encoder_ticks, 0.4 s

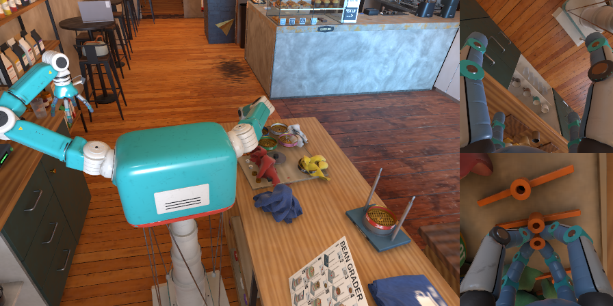R joints 78 54 -114 54 -58 55 158, 545 -458 25, 0 1 -100, 90 44 0, 10, tips 0 -12 123, 14 0 122, 0 11 122, -10 0 122. L joints 102 92 -61 108 -57 115 -42, 333 374 462, 0 0 -100, 0 -100 0, 126, tips 0 73 123, 73 0 123, 0 -73 123, -73 0 123. Torso joints 537. Base. Camera -913 68 1073, 77 -23 -59, -28 -96 2
2931,2660,748,2657,1387,2676,3850,10,0,-12,123,14,0,122,0,11,122,-10,0,122,3213,3094,1354,3275,1398,3356,1568,126,0,73,123,73,0,123,0,-73,123,-73,0,123,537,0,0,2048

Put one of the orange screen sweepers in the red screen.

2993,2653,752,2659,1387,2735,3867,0,0,1,115,-4,0,111,0,-7,111,7,0,111,3212,3094,1354,3274,1397,3355,1567,126,0,73,123,73,0,123,0,-73,123,-73,0,123,537,0,0,2048
